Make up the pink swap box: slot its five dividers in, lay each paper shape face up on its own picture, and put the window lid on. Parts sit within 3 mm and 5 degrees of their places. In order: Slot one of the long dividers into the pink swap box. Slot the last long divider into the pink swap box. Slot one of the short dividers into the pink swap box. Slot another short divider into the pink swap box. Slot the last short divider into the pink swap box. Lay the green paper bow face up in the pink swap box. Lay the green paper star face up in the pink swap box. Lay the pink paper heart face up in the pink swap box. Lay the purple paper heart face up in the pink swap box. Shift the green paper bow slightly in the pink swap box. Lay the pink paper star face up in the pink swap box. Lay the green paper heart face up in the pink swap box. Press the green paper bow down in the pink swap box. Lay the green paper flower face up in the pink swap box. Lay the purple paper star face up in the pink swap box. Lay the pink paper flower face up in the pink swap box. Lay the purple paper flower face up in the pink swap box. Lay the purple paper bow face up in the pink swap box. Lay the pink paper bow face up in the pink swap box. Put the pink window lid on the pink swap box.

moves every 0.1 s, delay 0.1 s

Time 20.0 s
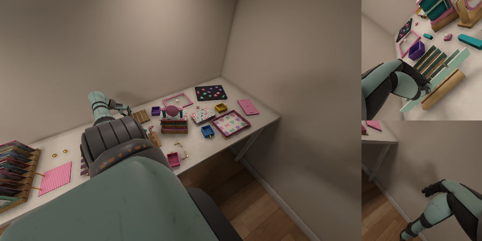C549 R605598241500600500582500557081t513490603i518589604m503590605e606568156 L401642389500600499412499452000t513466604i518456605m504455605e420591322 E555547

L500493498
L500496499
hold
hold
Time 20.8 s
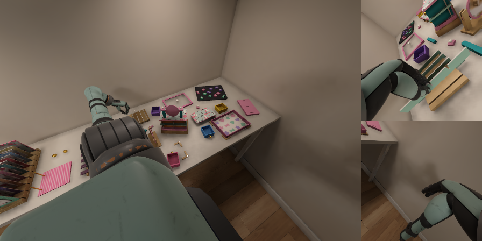C549 R605598241500600500582500557081t513490603i518589604m503590605e606568156 L401633389500600499412500452000t513466604i518456605m504455605e418590320 E555547

L504450499e494492499
L508451500501498500500
L517458502501495500500
L529469503500493499500
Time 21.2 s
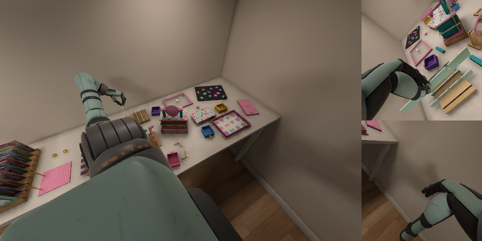C549 R605598241500600500582500557081t513490603i518589604m503590605e606568157 L403615389499600500413499451000t513466604i518456605m504455605e416588320 E555547

L541482504500490499500
L549493505500487500500e515523495
L554498506500486499500e520525497
L555498507501485499500e521521499
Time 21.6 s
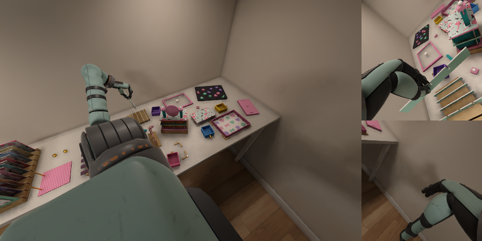C549 R605598241500600500582500557081t513490603i518589604m503590605e607568157 L420606392499600500422499438000t513466604i518456605m504455605e418593317 E555547

L555498507501485500500e522518501
L555498506501486499500e523515504
L555499506501486499500e524513506
L554499506500485500500e526511509
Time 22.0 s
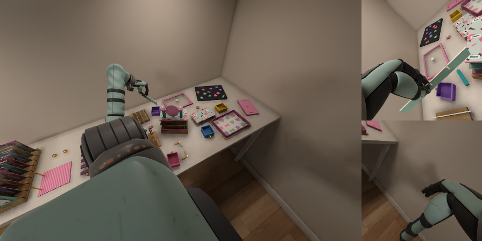C549 R605598241500600500582500557081t513490603i518589604m503590605e606568157 L444606395498600501438499422000t513466604i518456605m504455605e427602317 E555547

L554498506500486500500e527508511
L554498506501486500500e529506512
L554498506501485500500e532504513
L554498505501485499500e535503514
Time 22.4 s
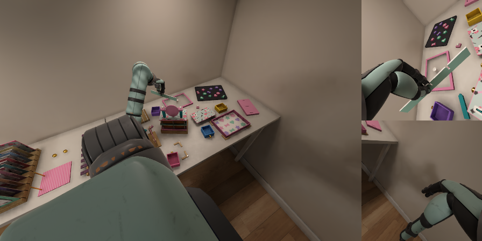C549 R605598241500600500582500557081t513490603i518589604m503590605e606568157 L471607398497600501459499409000t513466604i518456605m504455605e443606324 E555547

L554498502501486499500t502488496m500506497e537503513
L554498499501486500500e540502511
L552498494501486500500e543503506
L552498489501486500500e545503501
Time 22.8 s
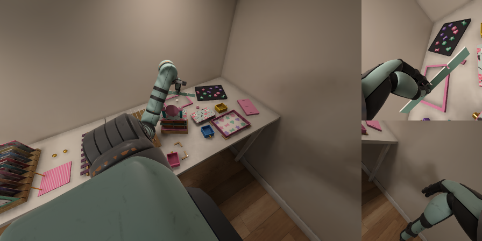C549 R605598241500600500582500557081t513490603i518589604m503590605e606568156 L495606399497600501481500402000t513466604i518456605m504456605e461607328 E555547

L552498484502486500500
L552498482502486500500
L551499481502486500500
L551498481502486500500
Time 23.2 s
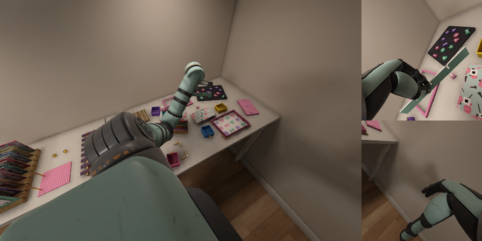C549 R604598241500600500582500557081t513490603i518589604m503590605e606568156 L516607394496600502500502400000t513466604i518456605m504456605e477608327 E555547

L552498482502485501500
L552499482501485501500e548487490
L551499482501486501500e545483490
L550499482502486501500e544479488
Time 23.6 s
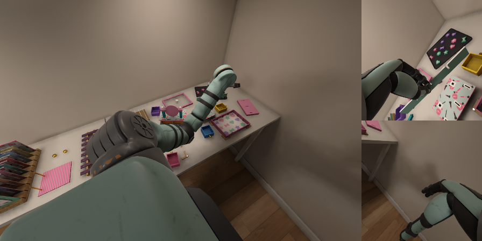C549 R604598241500600500582500557081t513490603i518589604m503590605e606568156 L542606385494600504526505403000t513466604i518456605m504456605e504602320 E555547

L547501483502487501500e540477489
L542506485501489500500
L532519489501491500500
L521531492501494500500
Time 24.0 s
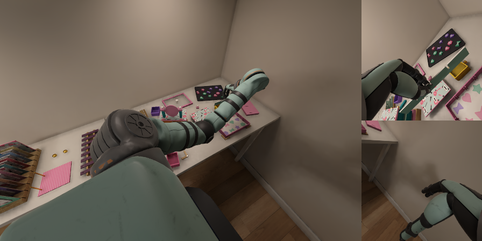C549 R604598241500600500582500557081t513490603i518589604m503590605e605568157 L560608379491600504542508410000t513466604i518456605m504456605e516595316 E555547

L510541496500497499500
L502546499
L498546500
L498542500
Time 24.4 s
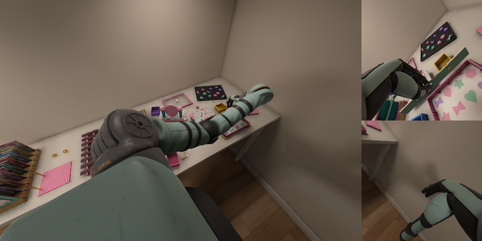C549 R604598241500600500582500557081t513490603i518589604m503590605e605568156 L567625377490599505547509412000t513466604i518456605m504456605e518594315 E555547

L498531500
L498519500
L498508500
hold
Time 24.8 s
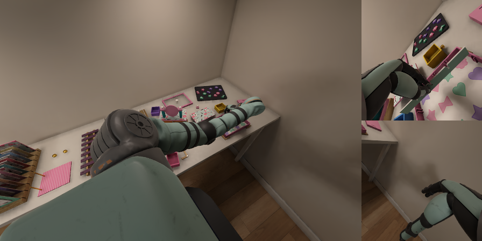C549 R604598241500600500582500557081t513490603i518589604m503590605e605568156 L566640377491599504547508412000t513466604i518456605m504456605e517595315 E555547

L499498499
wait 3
L498498500
hold
hold
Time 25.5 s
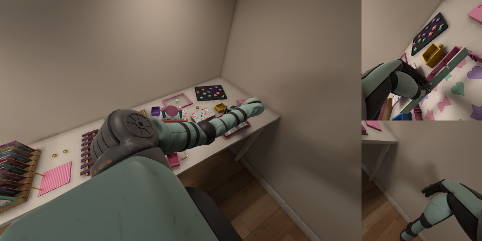C549 R604598241500600500582500557081t513490603i518589604m503590605e605568156 L566641377491600504547508412000t513466604i518456605m504456605e516595315 E555547

hold
L498501501501502500500e497499505
L498503503501503500500e495500506
L498501502500502499500
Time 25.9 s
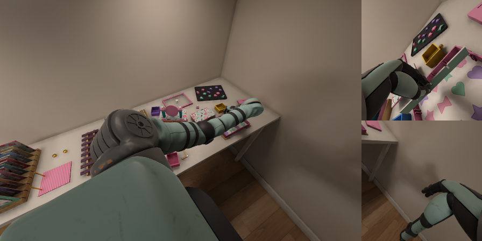C549 R604598241500600500582500557081t513490603i518589604m503590605e605568156 L566642377491599505545509411000t513466604i518456605m504456605e516596316 E555547

L499499501
hold
hold
hold
L498500499
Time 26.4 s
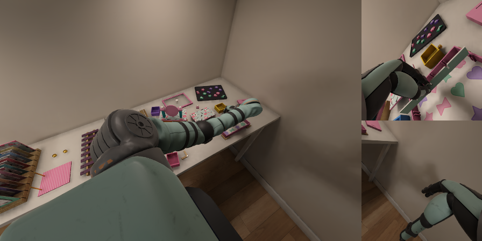C549 R604598241500600500582500557081t513490603i518589604m503590605e605568156 L566642378492600505545508411000t513466604i518456605m504456605e515596317 E555547

L498501499
L499503500
L499504500
L500502500
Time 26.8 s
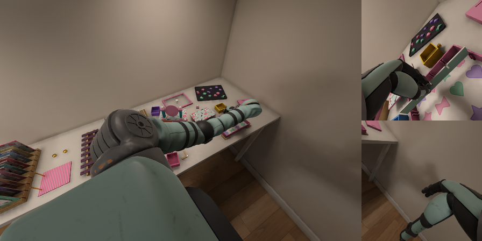C549 R604598241500600500582500557081t513490603i518589604m503590605e606568156 L566644378492600505545508411000t513466604i518456605m504456605e515596317 E555547

L500500500
L500500500501500499500
L499502499502500497500
L498504499
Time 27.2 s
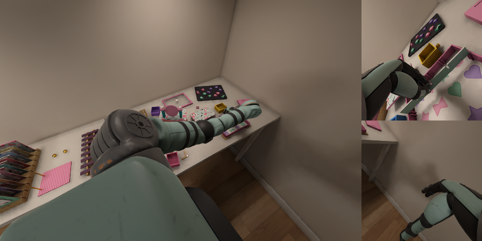C549 R604598241500600500582500557081t513490603i518589604m503590605e605568156 L567645378493600506545509411000t513466604i518456605m504456605e515595317 E555547

L497504499501500498500
L497504499
L498504499
L499504500
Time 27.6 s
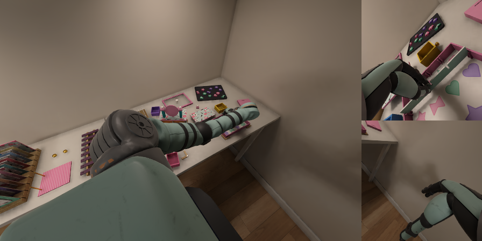C549 R604598241500600500582500557081t513490603i518589604m503590605e606568156 L566647378495600508545509411000t513466604i518456605m504456605e513597317 E555547

L499504500
L499503500
L498504499
L498503499500500499500
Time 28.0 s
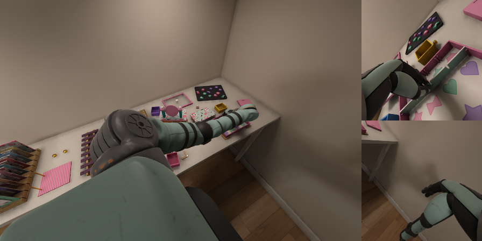C549 R604598241500600500582500557081t513490603i518589604m503590605e605568156 L566650378495600508545509411000t513466604i518456605m504456605e514597317 E555547

hold
hold
Lt501491497i499505498m500504498
Lt500497499i500501499m500501499
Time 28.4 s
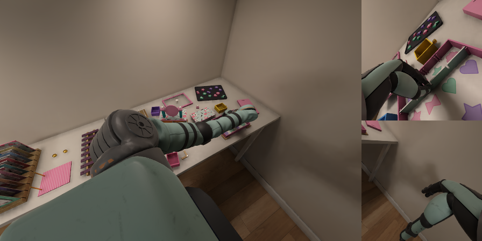C549 R604598241500600500582500557081t513490603i518589604m503590605e606568157 L566651378496600508545509411000t513466604i518456605m504456605e514597317 E555547

Lt500501500i500499500m500499500
Lt500502500i500499500m500499500
Lt500502500i500498500m500498500
Lt500502500i500498500m500497500
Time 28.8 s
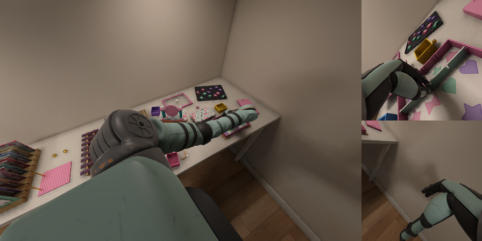C549 R604598241500600500582500557081t513490603i518589604m503590605e606568156 L566651378496600508545509411001t513468604i518454605m504454605e514597317 E555547

L499498500t500505500i500494500m500494500
hold
hold
Li499498500m499499500
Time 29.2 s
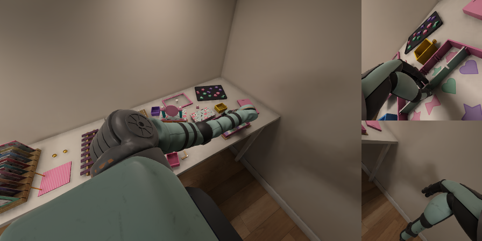C549 R604598241500600500582500557081t513490603i518589604m503590605e605568156 L566651378496600508545509411011t513472604i518449605m504449605e514597317 E555547

L499497499
L499489499
L499479500499500500500
L498466500498500499500
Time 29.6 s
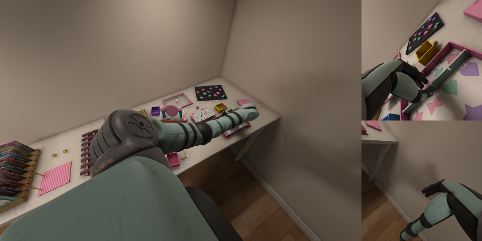C549 R604598241500600500582500557081t513490603i518589604m503590605e605568156 L566648378496600507545508411012t513473604i518448605m503448605e513597316 E555547

L498455500498500499500
L498451500498500499500
L498450500498500499500
L497450500497501499500e509489503
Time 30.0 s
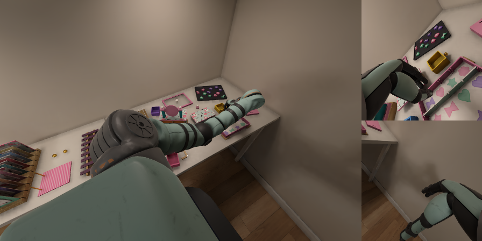C549 R604598241500600500582500557081t513490603i518589604m503590605e606568156 L566628378498600504545505411012t513473604i517448605m503448605e514598316 E555547

L493452502497502499500e507490505
L483458506498504500500e500496505
L472468509499507500500
L462481512499510500500
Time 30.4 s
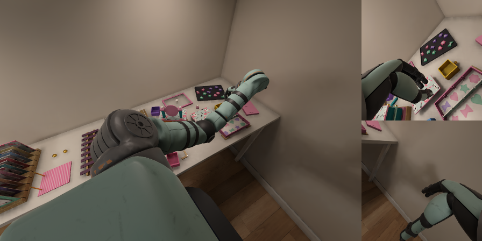C549 R604598241500600500582500557081t513490603i518589604m503590605e605568156 L559608380500600500539500408012t513473604i517448605m503448605e514596318 E555547

L454493514500512500500
L449498516500514500500
L447499517500515501500e455515515
L447499517500514501500e452512515
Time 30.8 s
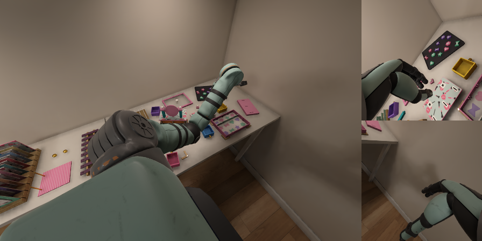C549 R604598241500600500582500557081t513490603i518589604m503590605e606568156 L538606387500600500518500402012t513473604i517448605m503448605e497604322 E555547

L448499517500514500500e452509513
L448499517500514500500e452506512
L448498516500514500500e451502510
L447498516499515500500
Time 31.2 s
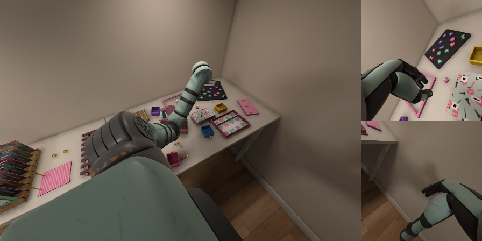C549 R604598241500600500582500557081t513490603i518589604m503590605e606568156 L518606394500600501499500400012t513473604i517448605m503448605e481607326 E555547

L447499515499515500500
L447499512500514500500
L447498508500514500500
L447498503500514500500
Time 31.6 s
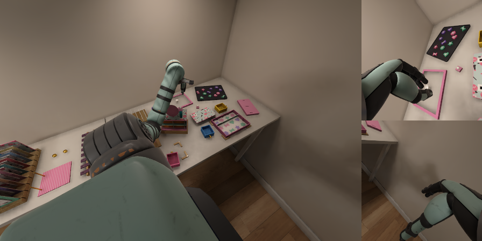C549 R604598241500600500582500557081t513490603i518589604m503590605e606568156 L495606400500600500476500403012t513473604i517448605m503448605e460606328 E555547

L447499498500514500500
L446499495500515500500
L446498493500515500500
L446498493500514500500
